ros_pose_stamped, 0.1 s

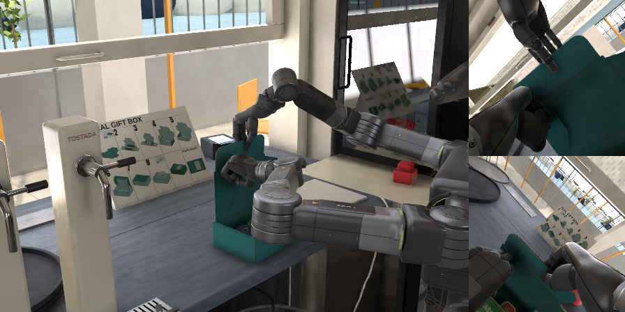R 621 -75 270, 8 -1 -100, 100 -1 8, 0, tips 15 43 124, 21 55 125, 3 52 125, -12 49 121, -27 51 109. L 625 2 186, 65 -12 -75, -73 14 -67, 0, tips 21 -44 80, 18 -44 123, 6 -43 75, -10 -40 66, -22 -38 60. Base. Camera -116 1232 729, 48 -82 -31, -86 -50 -2
right_pose: {position: {x: 0.6213, y: -0.0748, z: 0.2697}, orientation: {x: 0.708, y: 0.705, z: 0.025, w: 0.032}}
right_gripper: {position: 0.0000}
right_thumb: {thumb_x: 0.0153, thumb_y: 0.0425, thumb_z: 0.1240}
right_index: {index_x: 0.0210, index_y: 0.0554, index_z: 0.1250}
right_middle: {middle_x: 0.0032, middle_y: 0.0521, middle_z: 0.1247}
right_ring: {ring_x: -0.0121, ring_y: 0.0491, ring_z: 0.1207}
right_little: {little_x: -0.0273, little_y: 0.0514, little_z: 0.1095}
left_pose: {position: {x: 0.6246, y: 0.0018, z: 0.1863}, orientation: {x: -0.596, y: 0.719, z: -0.273, w: 0.228}}
left_gripper: {position: 0.0000}
left_thumb: {thumb_x: 0.0206, thumb_y: -0.0441, thumb_z: 0.0801}
left_index: {index_x: 0.0178, index_y: -0.0444, index_z: 0.1233}
left_middle: {middle_x: 0.0059, middle_y: -0.0433, middle_z: 0.0748}
left_ring: {ring_x: -0.0102, ring_y: -0.0402, ring_z: 0.0660}
left_little: {little_x: -0.0223, little_y: -0.0384, little_z: 0.0599}
base: {forward: 0.0000, left: 0.0000, turn_left: 0.000}

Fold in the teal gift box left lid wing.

right_pose: {position: {x: 0.6207, y: -0.0751, z: 0.2650}, orientation: {x: 0.709, y: 0.704, z: 0.021, w: 0.031}}
right_thumb: {thumb_x: 0.0160, thumb_y: 0.0764, thumb_z: 0.1051}
right_index: {index_x: 0.0193, index_y: 0.0337, index_z: 0.1144}
right_middle: {middle_x: 0.0048, middle_y: 0.0411, middle_z: 0.1188}
right_ring: {ring_x: -0.0110, ring_y: 0.0432, ring_z: 0.1179}
right_little: {little_x: -0.0273, little_y: 0.0516, little_z: 0.1095}
left_pose: {position: {x: 0.6250, y: 0.0026, z: 0.1865}, orientation: {x: -0.597, y: 0.720, z: -0.272, w: 0.228}}
left_thumb: {thumb_x: 0.0209, thumb_y: -0.0446, thumb_z: 0.0803}
left_index: {index_x: 0.0165, index_y: -0.0497, index_z: 0.1248}
left_middle: {middle_x: 0.0058, middle_y: -0.0433, middle_z: 0.0747}
left_ring: {ring_x: -0.0102, ring_y: -0.0399, ring_z: 0.0664}
left_little: {little_x: -0.0221, little_y: -0.0382, little_z: 0.0604}
base: {forward: 0.0000, left: -0.0001, turn_left: 0.000}
